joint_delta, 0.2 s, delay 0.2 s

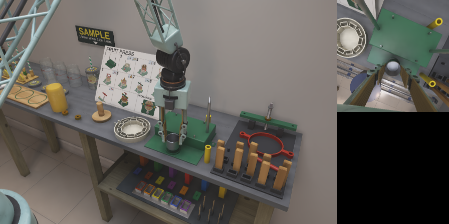R joints 18 39 119 2 22 -35, 656 -199 70, 0 1 -100, 26 -96 -1, 55. Torso joints 152. Camera -55 -586 737, 72 41 -56, 48 -88 -2

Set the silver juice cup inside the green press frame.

R497500503485493517499
